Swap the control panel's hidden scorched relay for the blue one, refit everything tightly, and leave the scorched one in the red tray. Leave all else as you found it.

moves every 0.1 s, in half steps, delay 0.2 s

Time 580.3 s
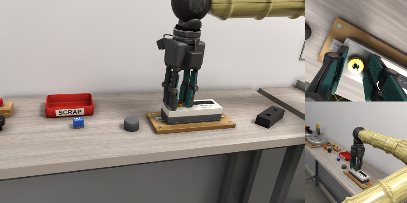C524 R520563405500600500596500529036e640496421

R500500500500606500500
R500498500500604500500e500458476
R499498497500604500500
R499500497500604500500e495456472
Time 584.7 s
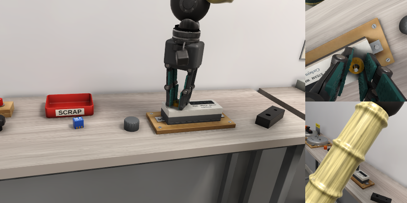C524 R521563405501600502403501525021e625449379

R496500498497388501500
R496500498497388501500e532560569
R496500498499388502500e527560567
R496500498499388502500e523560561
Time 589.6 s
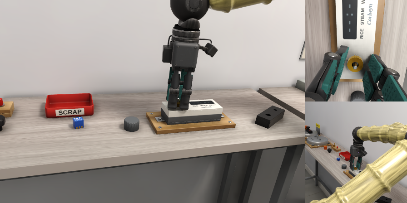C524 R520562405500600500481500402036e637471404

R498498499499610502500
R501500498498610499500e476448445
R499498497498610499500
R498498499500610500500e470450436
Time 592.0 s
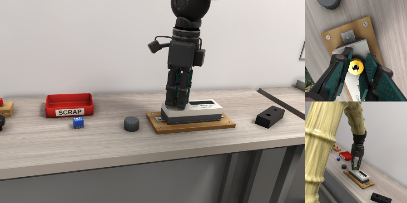C524 R520562406500600500534500594022e601437346

R496500494500486500500
R496500494500458500500e529504537
R496500494498428499500
R496500494497404501500e559516579
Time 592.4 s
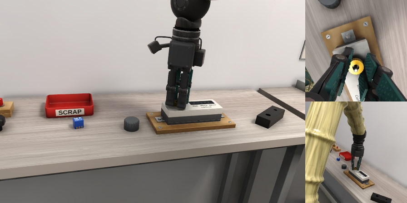C524 R520562406501600501525499597021e603437348

R496500494497392501500
R498500495497390501500e566532593
R497500497497390501500
R497500497497388501500e559544593
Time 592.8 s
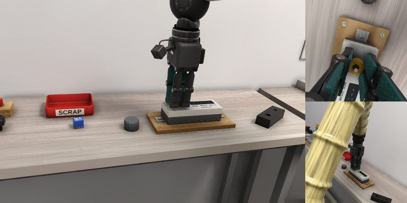C524 R520562405501600501454499589021e615441365

R497500497497388501500
R496500498497388501500e547552585
R496500498497388501500
R496500498497388501500e538560576
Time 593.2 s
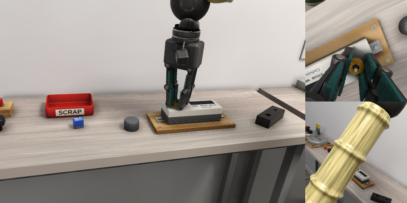C524 R521562405501600501403501525021e627451383

R495500498500388500500
R495500498499388502500e528560565
R495500498499388502500
R495500498499388502500e521560556
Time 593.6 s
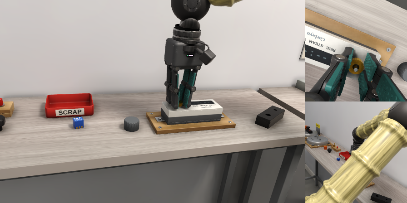C524 R521562405501600501417501444021e634462397

R495500498499388502500
R495500498499388502500e515560549
R495500498500388500500
R495500498499388502500e510558542
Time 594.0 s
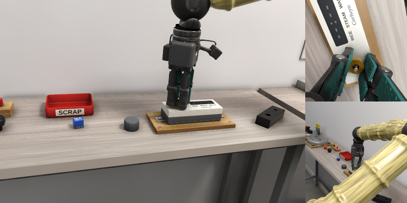C524 R521562405501600501487501401021e638474408

R495500498499388502500
R495500498499390502500e505552533
R495500496500394500500
R497500497498394499500e503548528
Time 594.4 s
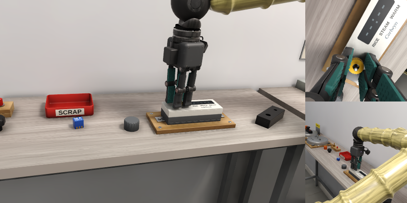C524 R520562405501600501566500425021e640485415

R497500497498392499500
R497502497497392501500e502546525
R497502497498394499500e500546524
R497502497500394500500
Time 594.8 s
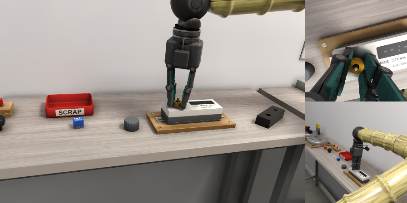C524 R520562405500600501600500495021e640495420

R499502497500394500500e500542520
R499502497498394499500
R499502497498396499500e497538516
R498502499500410500500
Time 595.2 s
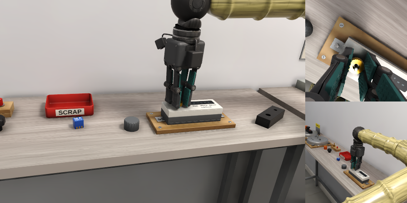C524 R520562405500600501573499569021e640503424

R498500499500430500500e498524510
R500498500500460500500
R500496500
R501492498
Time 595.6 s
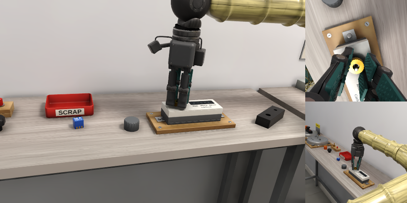C524 R520562405500600500520500598021e640508426

R499492497
hold
hold
hold
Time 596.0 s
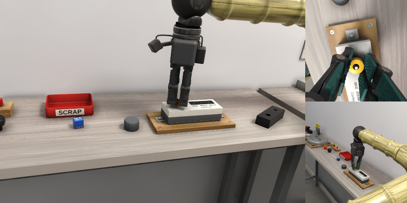C524 R520560405500600500518500598021e640507426

R500484500
R498466504500502500500e495490496
R485456518500514500500
R470458537500526500500
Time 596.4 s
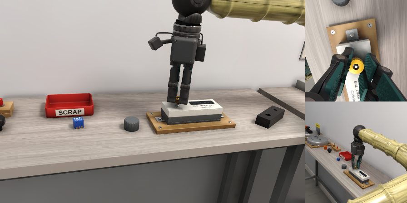C524 R520557405500600500519500598021e640506426

R455470556500534500500e460482491
R446490570501538498500e451494496
R445514574502540501500e448504499
R447536568502540501500e453514501
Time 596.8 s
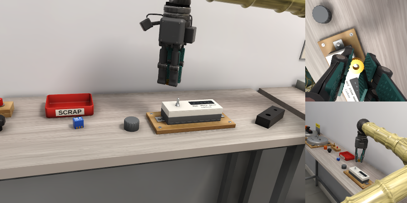C524 R511551417501600499542500591021e631503424

R461564553502540501500e464524506
R473582536502540501500e478528510
R486582520502536501500e491526509
R495572506502528501500e496526509
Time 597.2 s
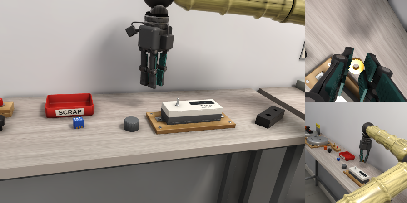C524 R502563429501600500568500574021e623507425

R497550501502516501500
R500532500
R501516498
hold
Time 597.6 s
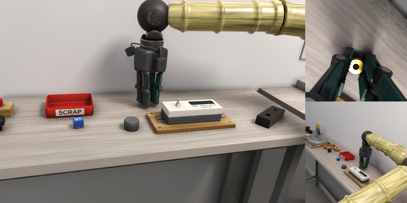C524 R501575430500600500577499564021e622512427

hold
R498502499500500500517
hold
hold
R501500498
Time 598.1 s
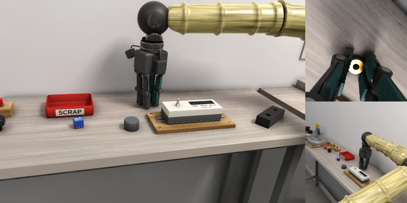C524 R501576430500600500577500563026e622512427

R503494499
R500486500
R501466498500516500536
R502440496500546500500e501466487
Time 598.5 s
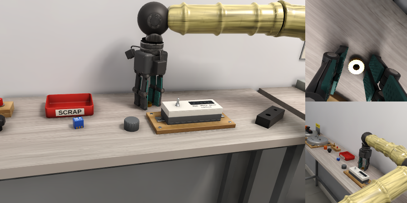C524 R501575430500600500577500564038e622511426

R509420491500570500500e508452482
R517410486500582500500e518438475
R533412475500588500500e532432473
R548426462499590502500e550434472
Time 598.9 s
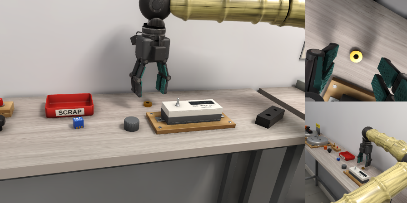C524 R503561429500600500596500529074e625500422

R563450452499588502500e565440472
R574476443498588499500e573450474
R576504442498590499500e572458476
R573530445498590499500e570466477
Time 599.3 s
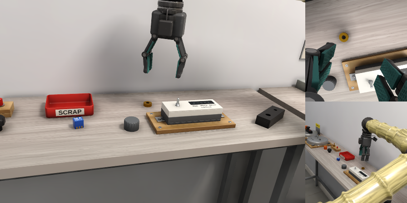C524 R514547420499600501592501462074e638487416

R560554455498586499500e552476482
R537574471498584499500e525486489
R517574486498564499500e506496496
R507556494498528499500e498506504
